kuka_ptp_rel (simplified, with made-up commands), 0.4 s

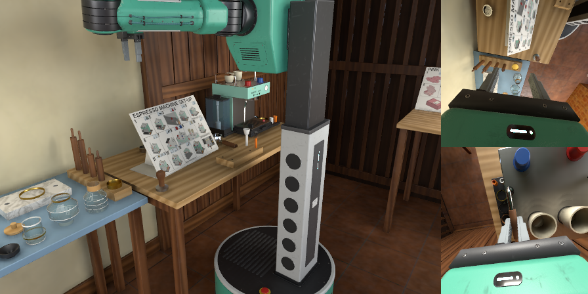R joints 87 69 -101 92 -85 90 22, 520 -488 336, -26 2 -97, -1 100 2, 13. L joints 95 74 -85 124 96 -97 -39, 454 360 489, 1 0 -100, -100 -1 -1, 64. Torso joints 815. Base. Camera -695 1198 628, 60 -71 -35, -77 -64 -2

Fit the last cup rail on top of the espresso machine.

R: PTP_REL {A1 -0.05, A2 0.06, A3 -0.03, A4 0.13, A5 0.07, A6 0.09, A7 0.12}
R: GRIP(27.0)
L: PTP_REL {A1 0.03, A2 0.10, A3 0.02, A4 0.15, A5 0.02, A6 0.00, A7 0.05}
